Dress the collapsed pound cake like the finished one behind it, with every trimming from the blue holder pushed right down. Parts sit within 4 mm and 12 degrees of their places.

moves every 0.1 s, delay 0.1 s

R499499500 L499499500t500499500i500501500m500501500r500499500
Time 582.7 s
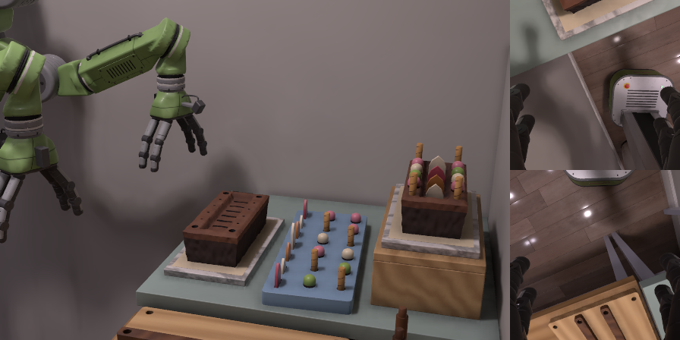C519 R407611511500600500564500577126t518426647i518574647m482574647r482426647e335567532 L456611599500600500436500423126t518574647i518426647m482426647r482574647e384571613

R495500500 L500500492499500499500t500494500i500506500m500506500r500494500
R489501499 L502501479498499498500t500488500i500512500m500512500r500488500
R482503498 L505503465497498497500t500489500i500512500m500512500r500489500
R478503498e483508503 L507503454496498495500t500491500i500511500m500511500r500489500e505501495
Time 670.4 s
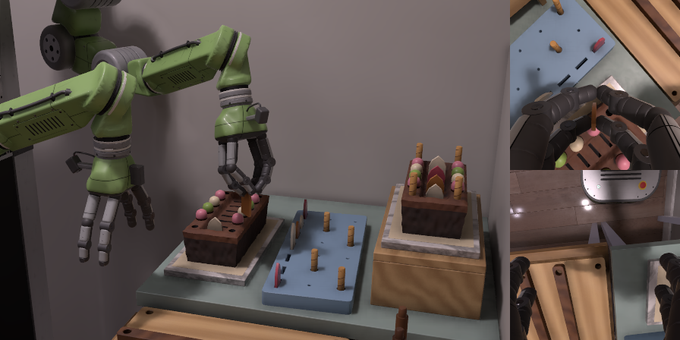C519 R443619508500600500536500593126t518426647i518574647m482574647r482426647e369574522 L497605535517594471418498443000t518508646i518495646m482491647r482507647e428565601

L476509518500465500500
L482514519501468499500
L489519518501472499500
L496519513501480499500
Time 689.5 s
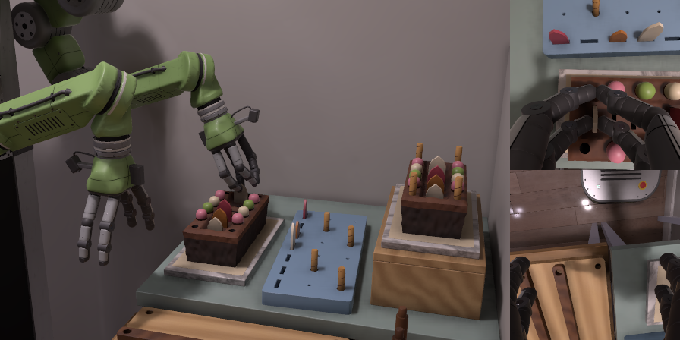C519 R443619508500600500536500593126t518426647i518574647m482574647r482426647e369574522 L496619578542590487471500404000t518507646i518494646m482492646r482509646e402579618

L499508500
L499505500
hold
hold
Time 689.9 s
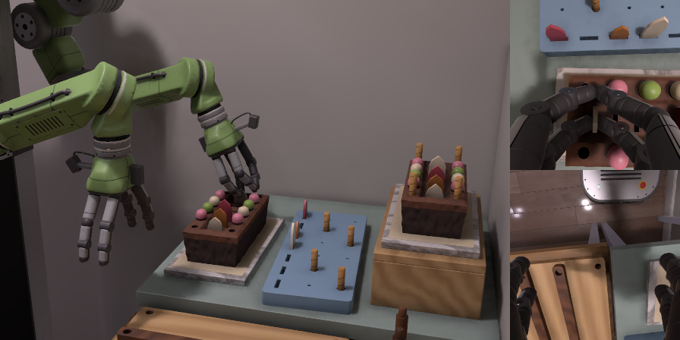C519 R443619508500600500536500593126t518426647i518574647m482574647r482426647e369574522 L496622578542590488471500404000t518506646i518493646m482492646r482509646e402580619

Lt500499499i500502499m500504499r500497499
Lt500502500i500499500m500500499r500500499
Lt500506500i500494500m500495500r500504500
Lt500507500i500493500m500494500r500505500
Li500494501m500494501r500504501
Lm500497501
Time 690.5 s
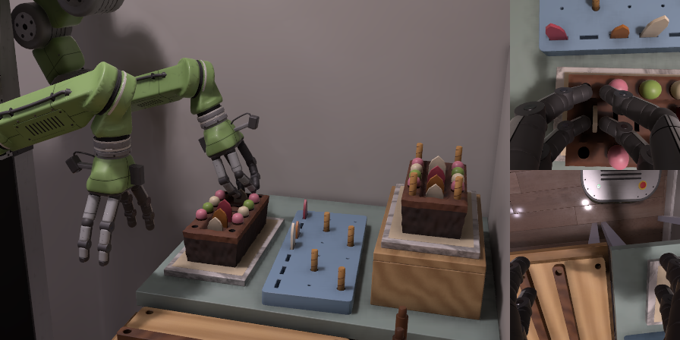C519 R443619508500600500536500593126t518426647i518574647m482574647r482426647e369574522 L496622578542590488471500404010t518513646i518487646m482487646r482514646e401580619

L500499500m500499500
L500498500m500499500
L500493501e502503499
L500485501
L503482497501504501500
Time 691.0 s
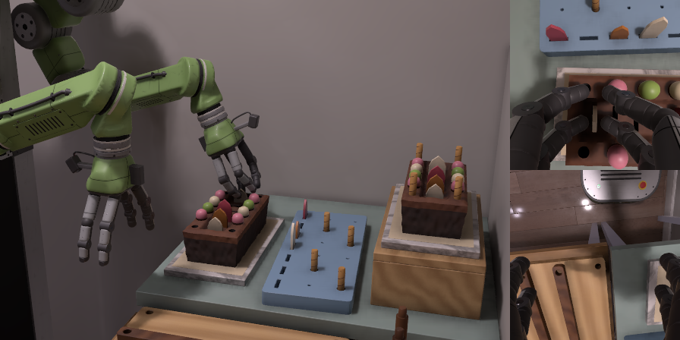C519 R443619508500600500536500593126t518426647i518574647m482574647r482426647e369574522 L496621578542590488471500404012t518514646i518486647m482486647r482514647e402580619

L508484489503511502500
L513490482505519503500
L517495478506525504500
L520498477506529504500
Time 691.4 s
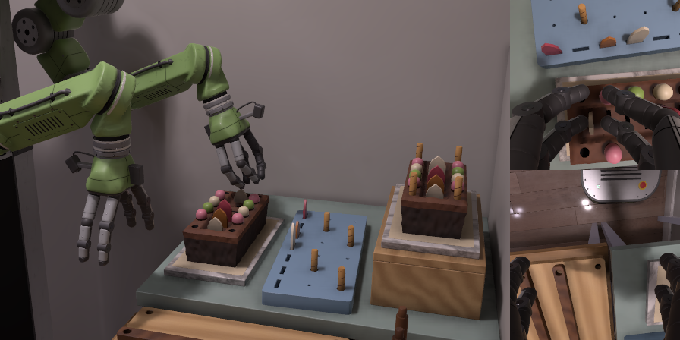C519 R442619508500600500536500593126t518426647i518574647m482574647r482426647e369574522 L499615574538591485458503409012t518514646i518486647m482486647r482514647e408579615

L521500478505531503500
L521504481503533502500
L520507484501535501500
L520508487499536501500
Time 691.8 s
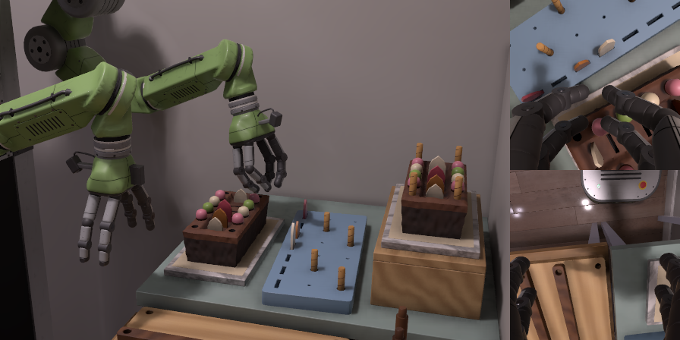C519 R443619508500600500536500593126t518426647i518574647m482574647r482426647e369574522 L508616564524594477419506441012t518514646i518486647m482486647r482514647e427578607

L520509489499537502500
L520510491499536502500
L518511492498534502500
L516510493498530502500
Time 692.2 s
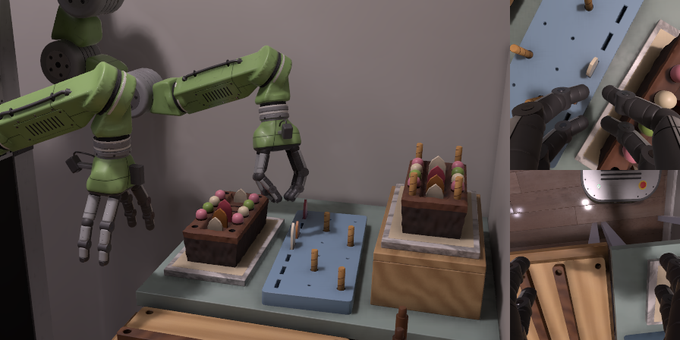C519 R443619508500600500536500593126t518426647i518574647m482574647r482426647e369574522 L515620559508595469401503483012t518514646i518486647m482486647r482514647e439577604

L514508494499527502500
L509505497500519501500
L504501499500509500500
hold
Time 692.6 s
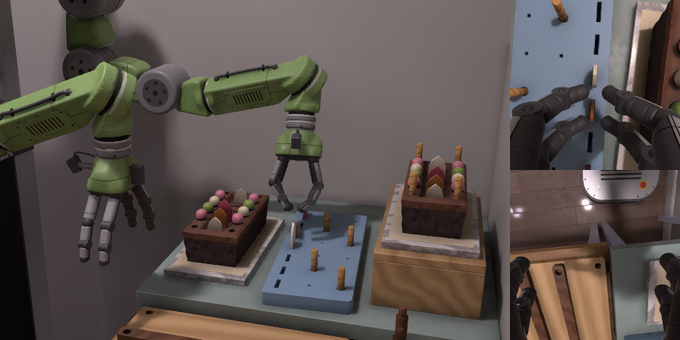C519 R443619508500600500536500593126t518426647i518574647m482574647r482426647e369574522 L521624557492594467402499521012t518514646i518486647m482486647r482514647e453574601

L498499500
hold
hold
hold
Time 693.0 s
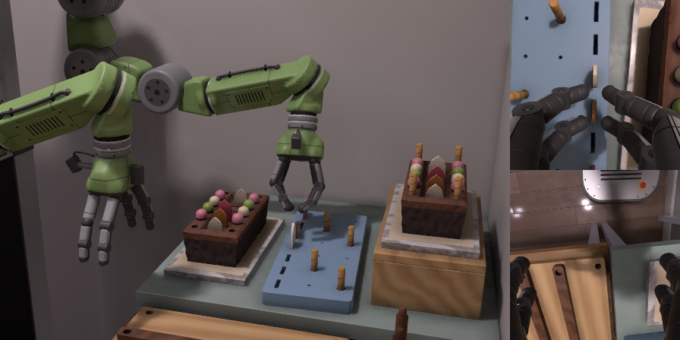C519 R443619508500600500536500593126t518426647i518574647m482574647r482426647e369574522 L521624557492594467403500523012t518514646i518486647m482486647r482514647e453573600

L500500500
hold
hold
hold
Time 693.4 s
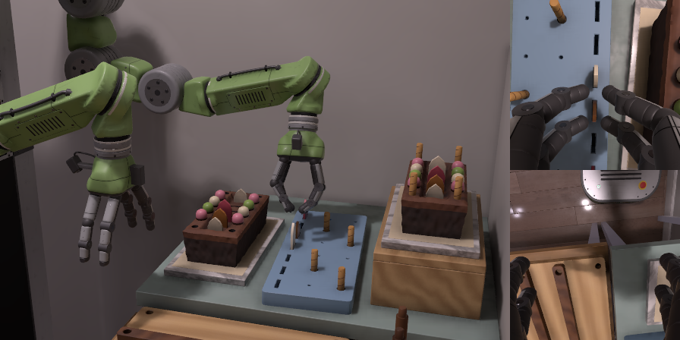C519 R443619508500600500536500593126t518426647i518574647m482574647r482426647e369574522 L521624557492594467403500522012t518514646i518486647m482486647r482514647e453573600

L499511500e499500500
L499521500
L498523500500501500500
L499515500
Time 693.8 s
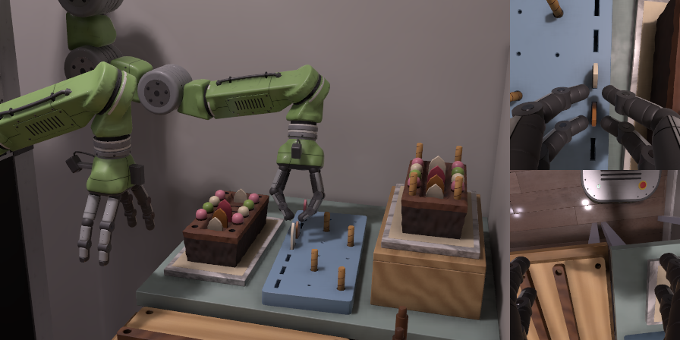C519 R443619508500600500536500593126t518426647i518574647m482574647r482426647e369574522 L521629556492594467403499522012t518514646i518486647m482486647r482514647e453574600

L499507500
hold
L499499501
hold
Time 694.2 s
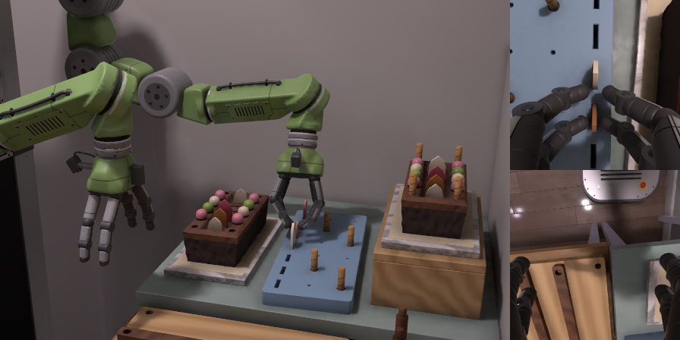C519 R443619508500600500536500593126t518426647i518574647m482574647r482426647e369574522 L521632557492594467403500523012t518514646i518486647m482486647r482514647e453576600

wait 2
Lt500496501i500505500m500505500r500495500
hold
Lt500496500i500505500m500505500r500494500
Lt500494500i500506500m500505500r500494500
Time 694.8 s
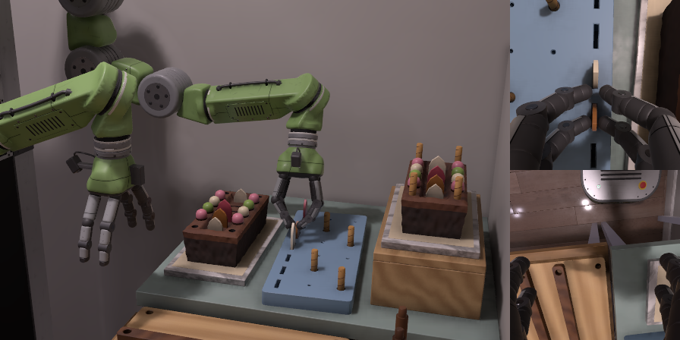C519 R443619508500600500536500593126t518426647i518574647m482574647r482426647e369574522 L521632557492594467403500523005t518511647i518490647m482489647r482511647e453576601

Li500505500m500505500r500494500
Lt500495500i500504500m500501500r500499500
L499494500t500498498i500505497m500506497r500494497
L500483500t500495496i500509494m500511494r500489494
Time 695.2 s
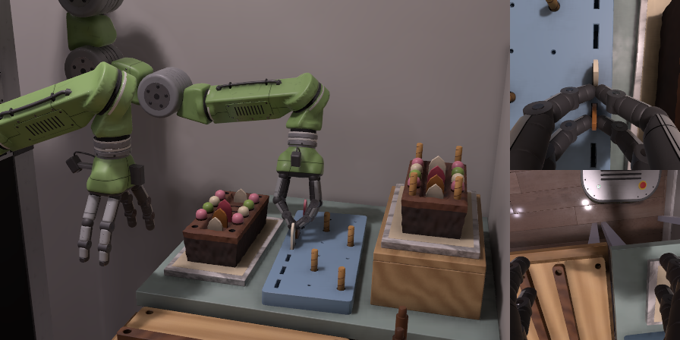C519 R443619508500600500536500593126t518426647i518574647m482574647r482426647e369574522 L521632557492594467403500523000t518506647i518493648m482490648r482509648e453576601

L497473500500497500500t500494496i500511494m500513494r500486494
L493469500500492500500r500487494
L487469501500484500500
L482469502500476501500
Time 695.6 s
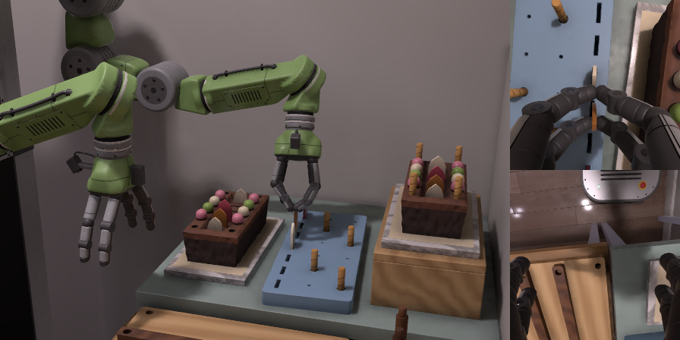C519 R443619508500600500536500593126t518426647i518574647m482574647r482426647e369574522 L520622557495594466401500516000t518506646i518495646m482491647r482508647e451572601

L477470504499470501500e468499508
Re501500500 L475472505499467501500e466507508
L473476506500465502500t500499500i500503499m500505498r500494498
L473480508500464502500t500499499
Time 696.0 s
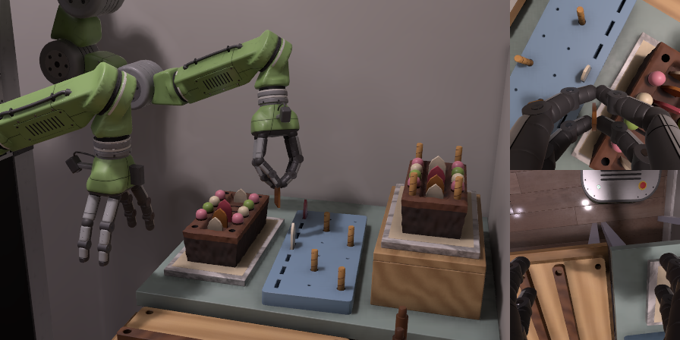C519 R443619508500600500536500593126t518426647i518574647m482574647r482426647e369574522 L511610558509594466404499472000t518506646i518495646m482491647r482508647e438572604

L473486511500464501500t500499499i500503499
L472493514500464501500r500494497
L473500516500464501500
L477508517501465501500
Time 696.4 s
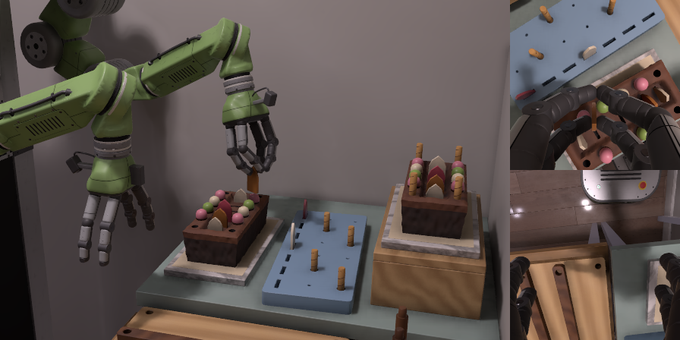C519 R443619508500600500536500593126t518426647i518574647m482574647r482426647e369574522 L499605564525594476435498424000t518508646i518494646m482491647r482508647e418573610

L483515517501468500500
L490519516501472499500
L495518512501480499500
L498514506
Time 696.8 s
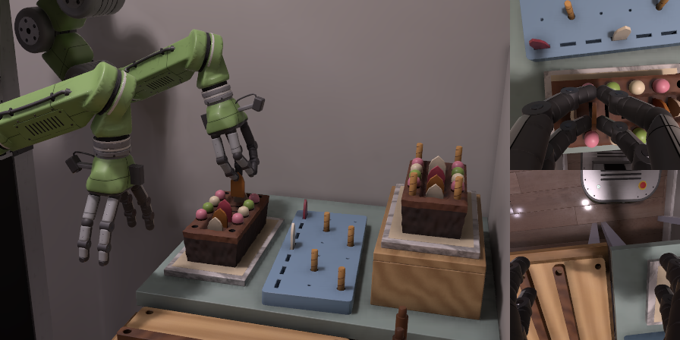C519 R443619508500600500536500593126t518426647i518574647m482574647r482426647e369574522 L495611570532594488467499406000t518508646i518494646m482491647r482508647e411574614

L499508502501498500500
L499504501
hold
hold
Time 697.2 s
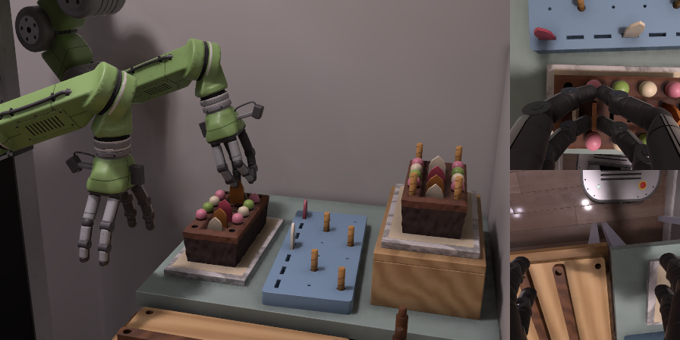C519 R443619508500600500536500593126t518426647i518574647m482574647r482426647e369574522 L494614571533594490471500404000t518508646i518494646m482491647r482508647e410575615

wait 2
L500501500
L500503499e501504499
L500505499
L499505500
L499507501
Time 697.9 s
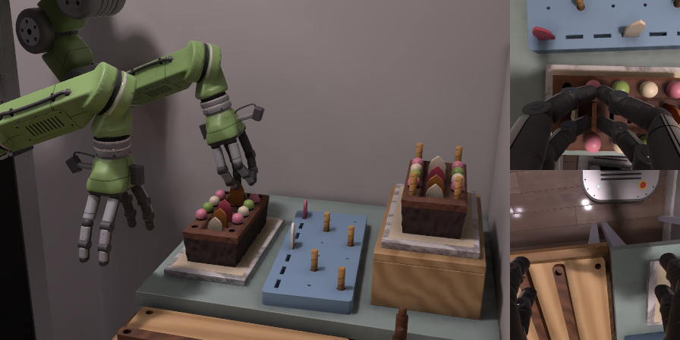C519 R443619508500600500536500593126t518426647i518574647m482574647r482426647e369574522 L495616571533594490471500404000t518508646i518494646m482491647r482508647e410576615

L499510501
L500510500
L500508500
L499505500
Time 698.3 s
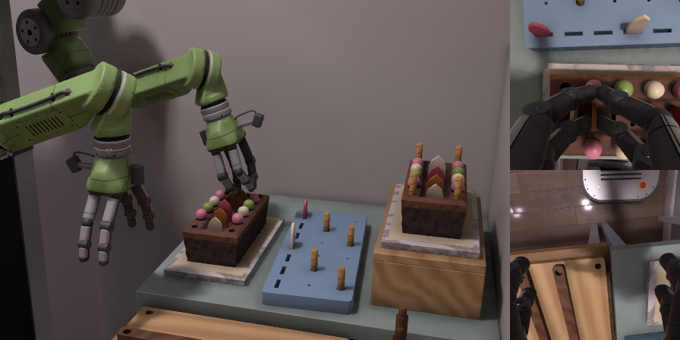C519 R443619508500600500536500593126t518426647i518574647m482574647r482426647e369574522 L495619571533594490471500404000t518508646i518494646m482491647r482508647e409577615

hold
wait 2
Li500502499m500505498r500495498
Lt500502500i500498500m500501499r500500499
Lt500505501i500493501m500496500r500504500
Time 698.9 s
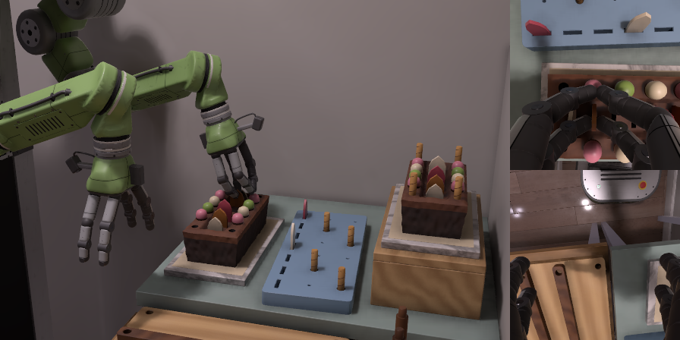C519 R443619508500600500536500593126t518426647i518574647m482574647r482426647e369574522 L495620571533594490471500404000t518508646i518494646m482491647r482508647e409578615

Lt500506501i500492501m500495500r500506500
Lm500495500r500506500
Lm500497500r500503500
Lm500499500
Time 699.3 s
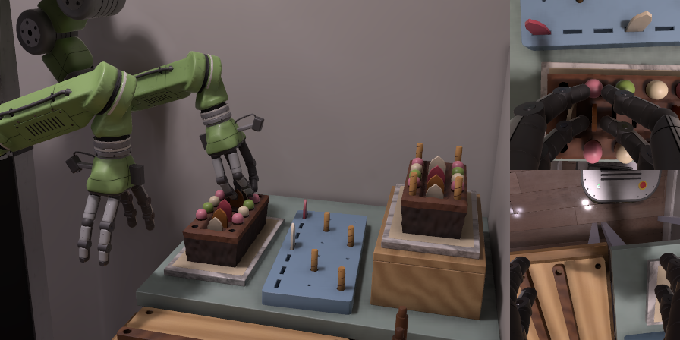C519 R443619508500600500536500593126t518426647i518574647m482574647r482426647e369574522 L494621571533594490471500404011t518514647i518487647m482486646r482514646e409578615

hold
L500499500
L500498500
L499493500
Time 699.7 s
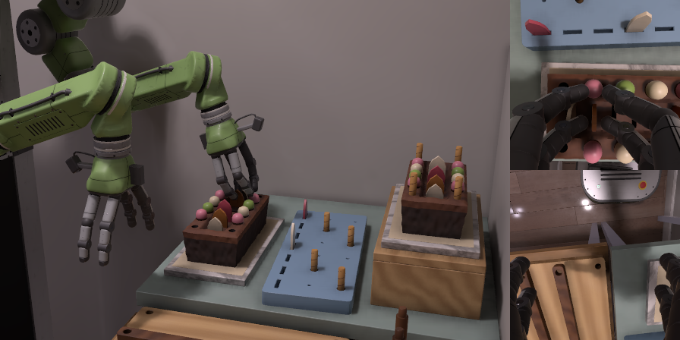C519 R443619508500600500536500593126t518426647i518574647m482574647r482426647e369574522 L495620571533594490471500404012t518514647i518486647m482486646r482514646e409578615

L499485500
L504483499501504502500
L512487497504511505500
L521493496508519507500
